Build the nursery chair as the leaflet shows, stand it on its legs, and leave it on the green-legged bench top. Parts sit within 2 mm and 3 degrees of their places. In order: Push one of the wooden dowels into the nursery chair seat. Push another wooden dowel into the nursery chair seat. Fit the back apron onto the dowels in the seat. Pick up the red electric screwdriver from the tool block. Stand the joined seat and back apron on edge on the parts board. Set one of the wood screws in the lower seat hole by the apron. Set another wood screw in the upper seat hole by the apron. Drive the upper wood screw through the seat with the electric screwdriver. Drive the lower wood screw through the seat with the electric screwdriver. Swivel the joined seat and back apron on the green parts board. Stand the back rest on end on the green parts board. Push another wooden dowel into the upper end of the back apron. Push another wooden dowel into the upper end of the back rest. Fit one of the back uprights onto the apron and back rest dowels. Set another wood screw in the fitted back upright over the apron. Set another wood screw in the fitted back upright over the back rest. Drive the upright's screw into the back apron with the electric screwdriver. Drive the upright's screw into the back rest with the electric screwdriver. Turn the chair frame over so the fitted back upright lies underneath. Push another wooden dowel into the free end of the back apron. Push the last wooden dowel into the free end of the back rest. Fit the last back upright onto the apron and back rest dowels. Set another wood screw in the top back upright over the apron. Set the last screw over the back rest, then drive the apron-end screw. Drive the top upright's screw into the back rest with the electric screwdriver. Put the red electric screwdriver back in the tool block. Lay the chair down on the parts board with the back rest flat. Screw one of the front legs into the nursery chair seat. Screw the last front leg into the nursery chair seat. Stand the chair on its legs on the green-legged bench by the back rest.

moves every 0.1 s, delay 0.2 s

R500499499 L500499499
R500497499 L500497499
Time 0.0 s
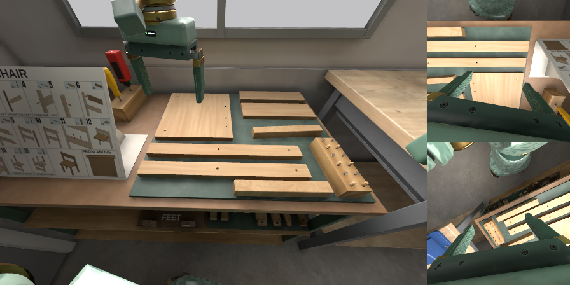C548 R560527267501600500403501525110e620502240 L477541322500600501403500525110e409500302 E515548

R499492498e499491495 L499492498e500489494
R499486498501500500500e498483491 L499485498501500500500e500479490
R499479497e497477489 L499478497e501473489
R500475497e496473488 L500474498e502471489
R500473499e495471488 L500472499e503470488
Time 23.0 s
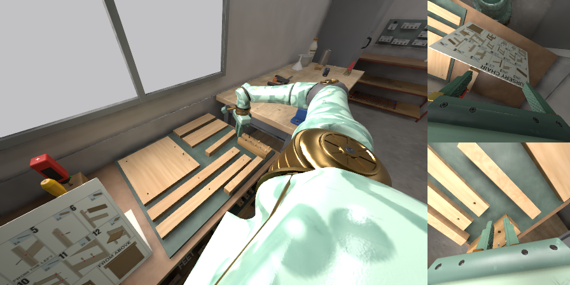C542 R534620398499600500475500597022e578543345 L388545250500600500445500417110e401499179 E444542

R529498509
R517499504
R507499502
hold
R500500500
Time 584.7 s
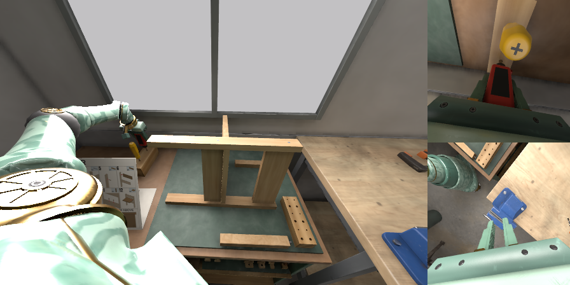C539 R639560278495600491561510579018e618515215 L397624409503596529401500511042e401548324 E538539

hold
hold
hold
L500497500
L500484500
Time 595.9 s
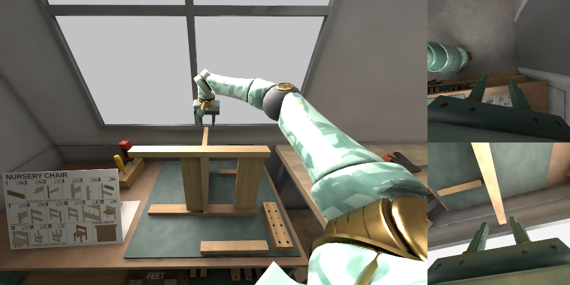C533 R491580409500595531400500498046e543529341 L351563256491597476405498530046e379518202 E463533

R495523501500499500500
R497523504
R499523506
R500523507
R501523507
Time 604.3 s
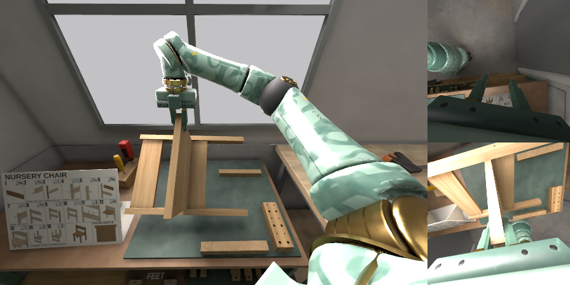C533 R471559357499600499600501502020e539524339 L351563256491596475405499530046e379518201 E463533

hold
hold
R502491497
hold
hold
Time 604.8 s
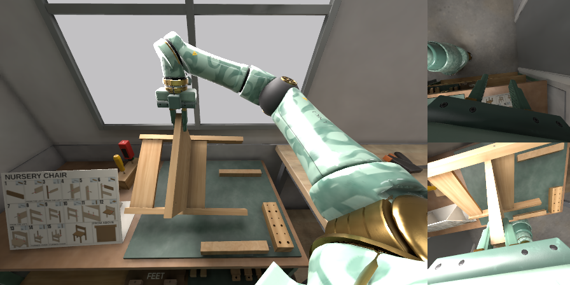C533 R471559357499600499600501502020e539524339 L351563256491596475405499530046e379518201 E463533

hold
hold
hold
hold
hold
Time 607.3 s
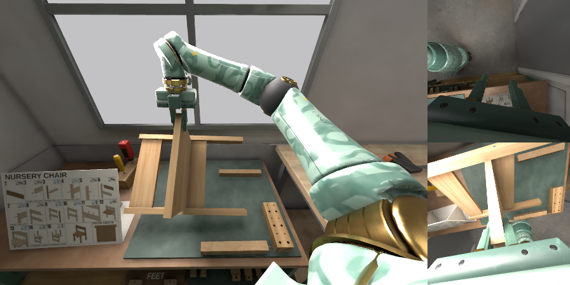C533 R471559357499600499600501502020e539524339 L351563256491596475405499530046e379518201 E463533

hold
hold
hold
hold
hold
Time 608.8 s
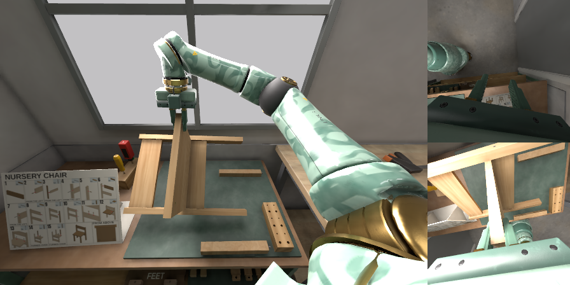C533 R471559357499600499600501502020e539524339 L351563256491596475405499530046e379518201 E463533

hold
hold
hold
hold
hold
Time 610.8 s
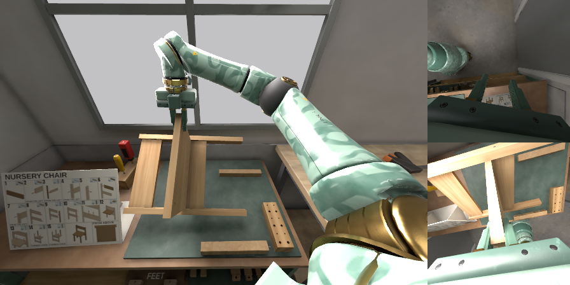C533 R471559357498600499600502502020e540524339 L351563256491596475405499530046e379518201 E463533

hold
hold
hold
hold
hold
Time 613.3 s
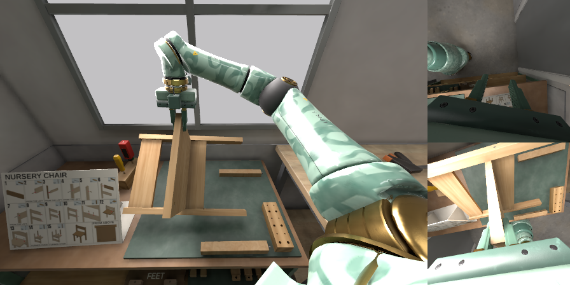C533 R471559357498600499600502502020e540525339 L351563256491596475405499530046e379518201 E463533

hold
hold
hold
hold
hold
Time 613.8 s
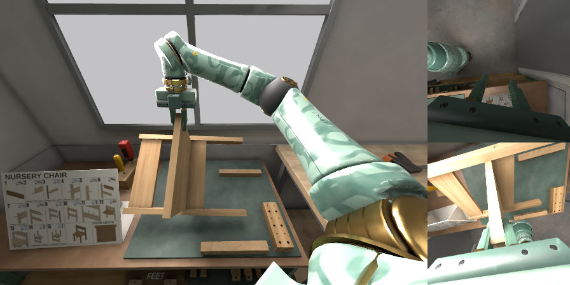C533 R471559357498600499600502502020e540525339 L351563256491596475405499530046e379518201 E463533

hold
hold
hold
hold
hold
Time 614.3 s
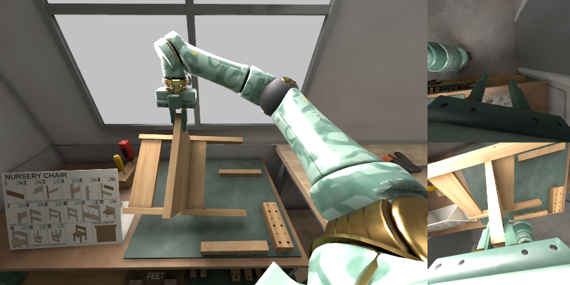C533 R471559357498600499600502502020e540525339 L351563256491596475405499530046e379518201 E463533

hold
hold
hold
hold
hold
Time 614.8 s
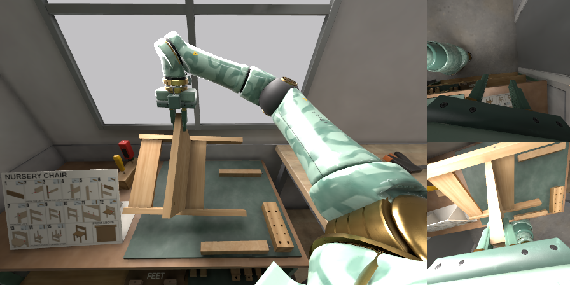C533 R471559357498600499600502502020e540525339 L351563256491596475405499530046e379518201 E463533

hold
hold
hold
hold
hold
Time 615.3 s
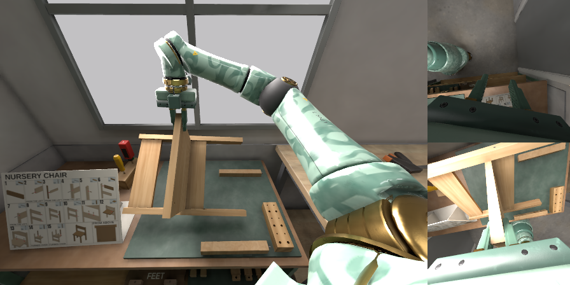C533 R471559357498600500600502502020e540525339 L351563256491596475405499530046e379518201 E463533

hold
hold
hold
hold
hold
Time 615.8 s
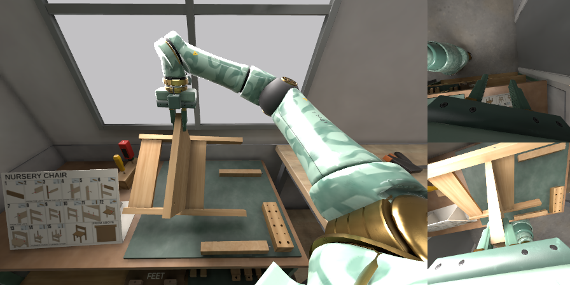C533 R471559357498600500600502502020e540525339 L351563256491596475405499530046e379518201 E463533

hold
hold
hold
hold
hold
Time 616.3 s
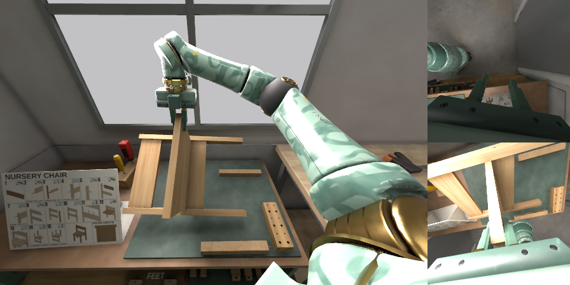C533 R471559357497600500600503502020e540525339 L351563256491596475405499530046e379518201 E463533

hold
hold
hold
hold
hold
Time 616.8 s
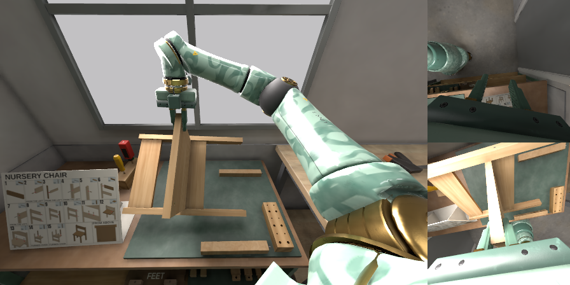C533 R471559357497600500600503502020e540525339 L351563256491596475405499530046e379518201 E463533

hold
hold
hold
hold
hold
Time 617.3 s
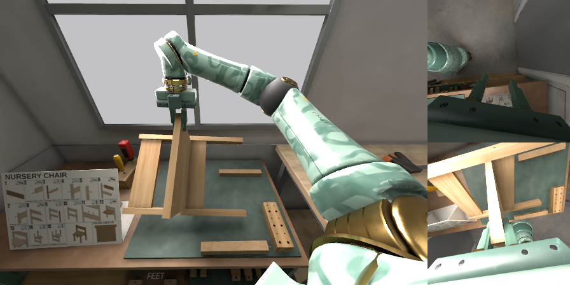C533 R471559357497600500600503502020e540525339 L351563256491596475405499530046e379518201 E463533

hold
R502499494
R506509490
R506514487
R504511488
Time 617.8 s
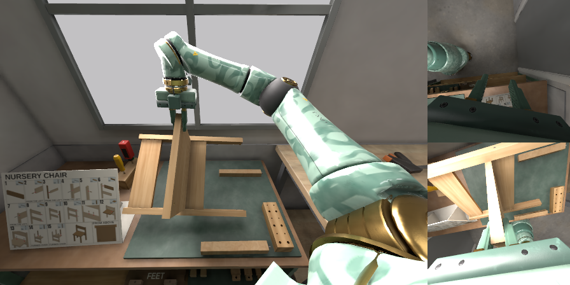C533 R471560356497600500600503502020e541526340 L351563256491596475405499530046e379518201 E463533

R502505492
R502501496
R502498498
R501498498
R500498498
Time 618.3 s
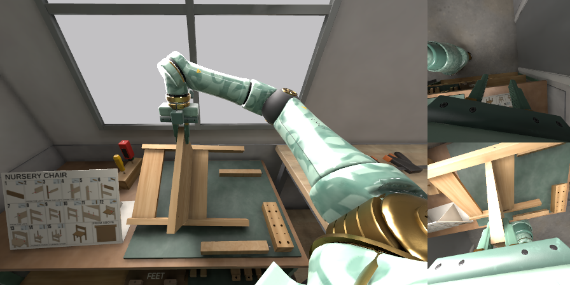C533 R473569352498600499600502502020e543532341 L351563256491596475405499530046e379518201 E463533

R500498498
R501496498
hold
hold
R500499513505500502500
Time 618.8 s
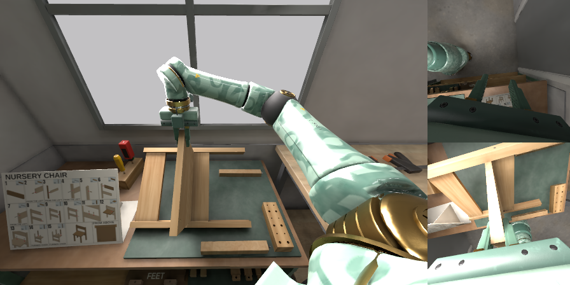C533 R473572353500600498600500502020e543533342 L351563256491596475405499530046e379518201 E463533

R500503527509500502500
R500507536512501502500
R500509538514501502500
R500511538514500502500
R500519538515500501500
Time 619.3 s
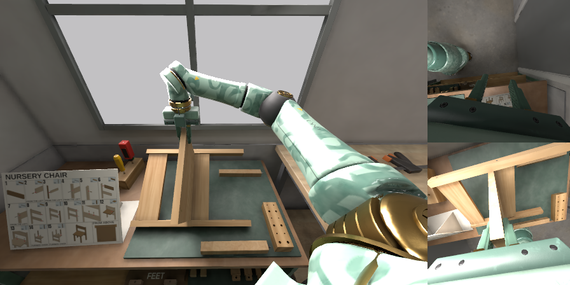C533 R473575363500600505600500502020e542533341 L351563256491596475405498530046e379518201 E463533

R500513536515501501500
R501513534514501501500
R500514534514501501500
R500516533513500501500
R500516531513500501500
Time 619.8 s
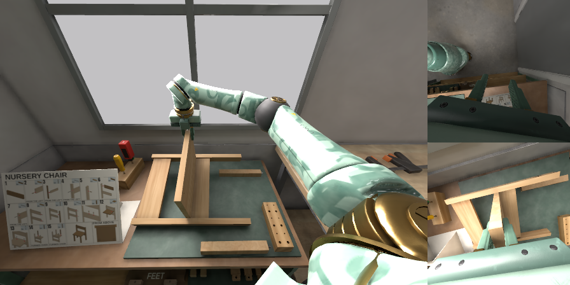C533 R472584382500597523600500502020e540537342 L351563256491596475405498530046e379518201 E463533

R500514528512500501500
R501507517510501500500
R500499506
hold
hold
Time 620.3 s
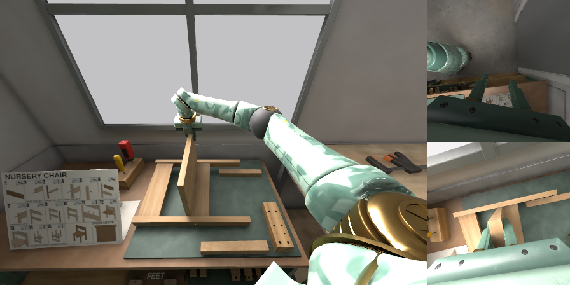C533 R472592395500593536600500502020e537543341 L351563256491596475405499530046e379518201 E463533

R500499506504500501500
R500504513
R500506516505500501500
R501506516
R501506514506501500500
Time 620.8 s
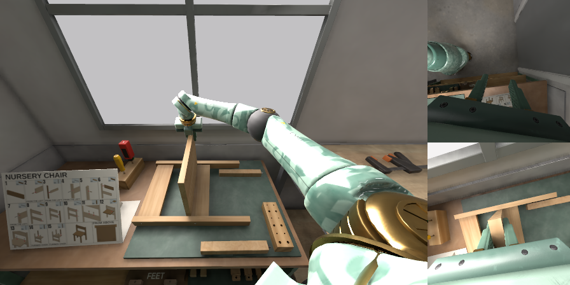C533 R472595399499593537600500502020e535545341 L351563256491596475405498530046e379518201 E463533

R500506513506500501500
R501505510
R500504508505500501500
R500502506
R500503506
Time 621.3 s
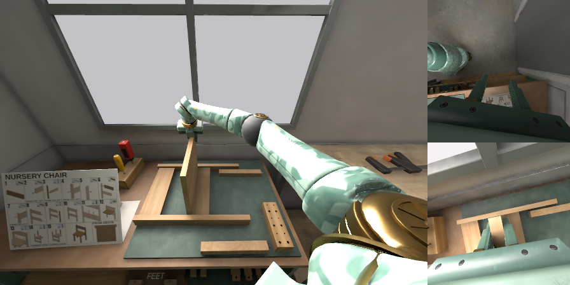C533 R472601406499592539600500502020e531548340 L351563256491596475405498530046e379518201 E463533

R501504506504501501500
hold
hold
hold
R501504504
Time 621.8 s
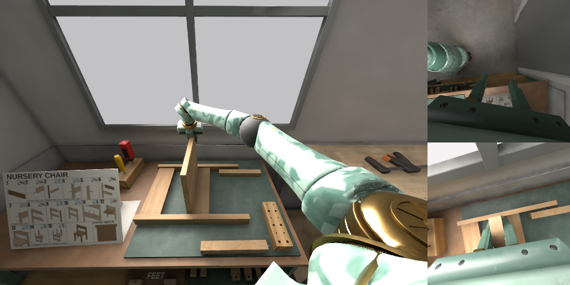C533 R472601408499591542600500502020e529549341 L351563256491597476405498530046e378518202 E463533

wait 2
R501502503
R501500501
R501498500
R501503500502501501526
hold
R501503499
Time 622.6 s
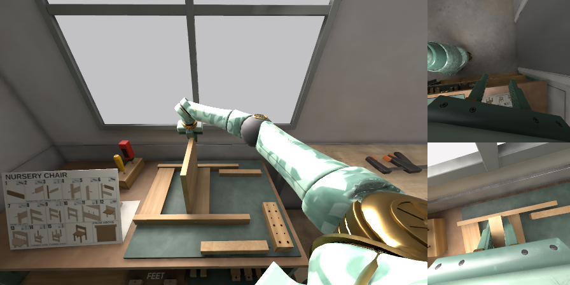C533 R472601407499591542600500502020e531549340 L351563256491596475405498530046e379518201 E463533

R501501499501500500500
R501499498
R501489494
R500477489
R500470485
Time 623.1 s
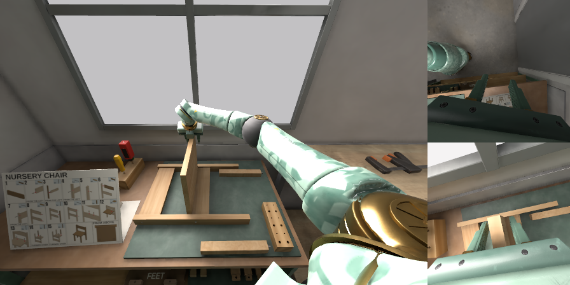C533 R472601407499590544600500502046e532550341 L351563256491597476405498530046e379518201 E463533

R501467484
R501464484
R501462485499500500500
R500465487
R500472490
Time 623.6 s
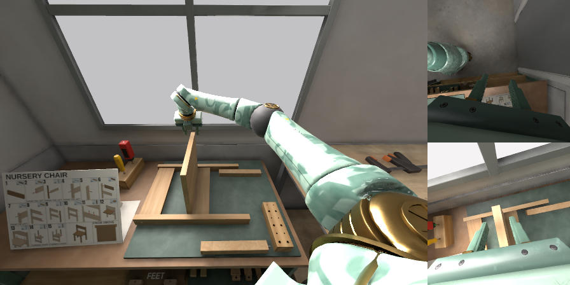C533 R472585399499590544600500502046e537542342 L351563256491597475405498530046e379518201 E463533

R501482494
R501491497
hold
R500499500
hold
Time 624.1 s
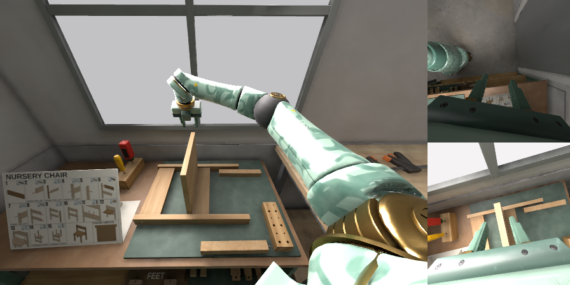C533 R472574396499590544600500502046e538534342 L351563256491597476405498530046e379518202 E463533

hold
hold
B500499493
B500497481
B500494467
B500492455
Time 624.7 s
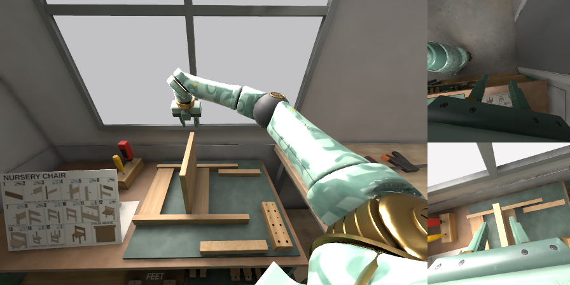C533 R472574396499590544600500502046e537534342 L351563256491597476405499530046e379518201 E463533

B500490444
B499489435
B499488428
B499487423
B499486421
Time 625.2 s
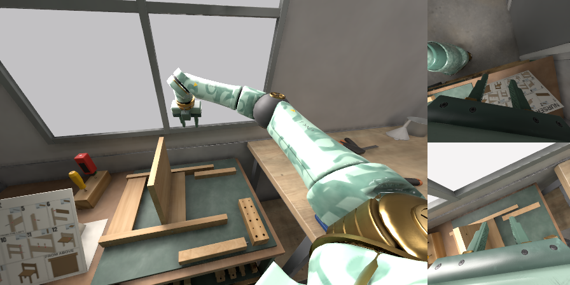C533 R472574396499590544600500502046e534534342 L351563256491597476405499530046e379518198 E463533

B499486423
B499487426
B499488432
B500490440
B500491450
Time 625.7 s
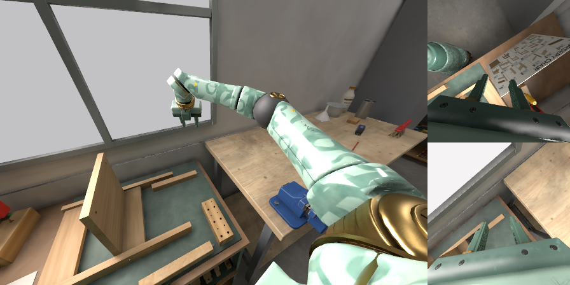C533 R472574396499590543600500502046e534534342 L351563256491596475405499530046e378518198 E463533

B500493462
B500496475
B500498488
B501499491
B502498484
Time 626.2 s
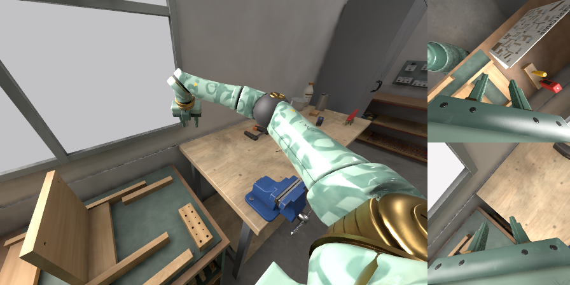C533 R472574396499590543600500502046e537534341 L351562256491596475405498530046e378518201 E463533

B504496470
B506494457
B508492445
B509491436
B509490428
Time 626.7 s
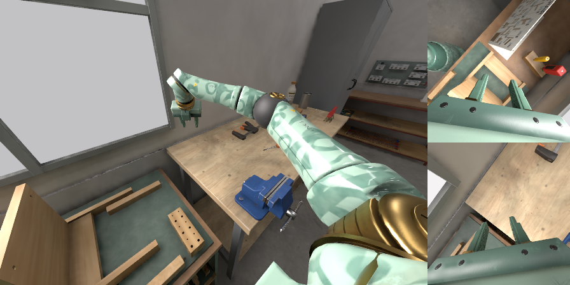C533 R472574396499590544600500502046e535534342 L351563256491597476405498530046e379518198 E463533

B510490424
B510489422
B510489423
B510490425
B509491431
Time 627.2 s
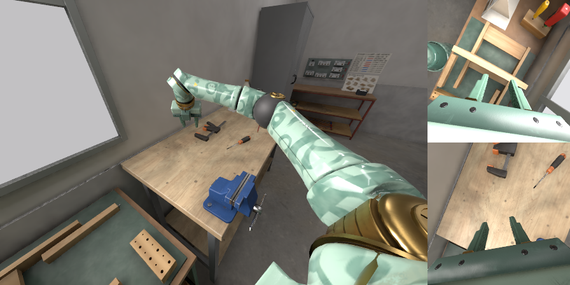C533 R472574396499590543600500502046e534534342 L351563256491597475405499530046e379518197 E463533

B508492439
B507493449
B505495461
B503496474
B502498488
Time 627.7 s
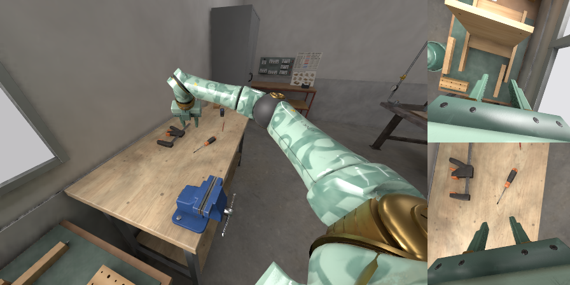C533 R472574396499590543600500502046e536534341 L351562256491596475405498530046e379518199 E463533

hold
hold
hold
hold
hold
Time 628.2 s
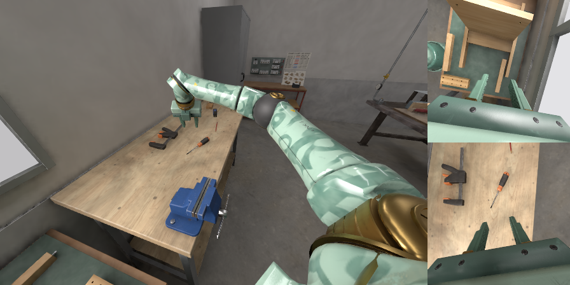C533 R472574396499590544600500502046e538534342 L351563256491597476405498530046e379518202 E463533

hold
hold
R500501500 L500501500
R500508500e500505501 L500508500e499507501
R500517500e501511503 L500517500e497515500
R500523500e502515504 L500523500e496520499
